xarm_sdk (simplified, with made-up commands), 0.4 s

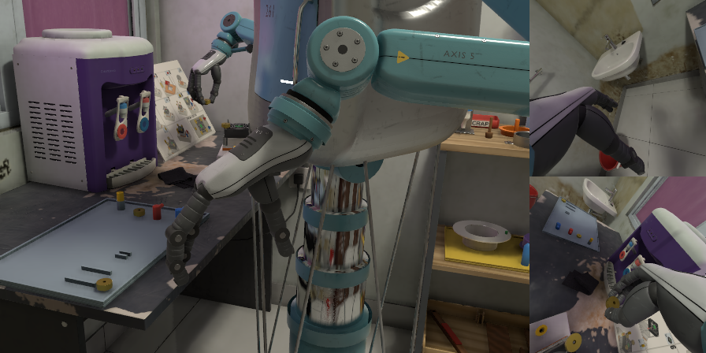R 47 -615 915, 1 0 -100, 99 14 1, 17, tips 15 30 124, 24 62 126, 6 62 125. L 350 340 921, 0 0 -100, -100 0 0, 96, tips 15 12 123, 21 -106 124, 4 -106 125. Base. Camera 533 788 1163, -41 -86 -31, -90 43 2
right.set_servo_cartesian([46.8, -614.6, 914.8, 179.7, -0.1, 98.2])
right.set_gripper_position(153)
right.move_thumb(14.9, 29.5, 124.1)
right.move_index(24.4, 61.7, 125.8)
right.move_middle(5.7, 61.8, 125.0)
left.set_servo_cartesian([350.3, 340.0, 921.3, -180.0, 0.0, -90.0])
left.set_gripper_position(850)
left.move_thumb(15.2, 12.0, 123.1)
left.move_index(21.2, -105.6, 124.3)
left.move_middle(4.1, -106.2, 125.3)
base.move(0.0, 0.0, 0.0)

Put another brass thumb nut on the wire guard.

right.set_servo_cartesian([-19.1, -659.9, 881.0, 180.1, 0.0, 91.7])
right.set_gripper_position(20)
right.move_thumb(16.6, 39.5, 121.3)
right.move_index(22.8, 54.7, 123.5)
right.move_middle(5.6, 58.7, 123.9)
base.move(-0.1, 0.1, 0.0)
